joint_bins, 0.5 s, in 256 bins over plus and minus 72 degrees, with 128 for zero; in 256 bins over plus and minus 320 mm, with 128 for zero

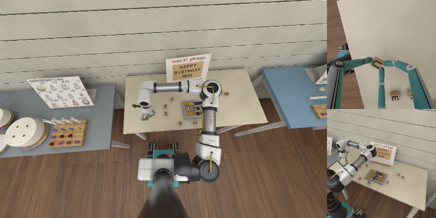R joints 107 11 -96 102 -77 81 -56, 385 124 62, -4 5 -100, 83 -56 -6, 24, tips 0 -33 200, 9 6 201, -9 6 200. Torso joints 282. Base. Camera 116 0 921, 36 1 -93, 1 -100 0

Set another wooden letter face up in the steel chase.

128 169 128 149 125 131 85 13 128 128 128 128 128 128 128 128 128 128 128 128 128
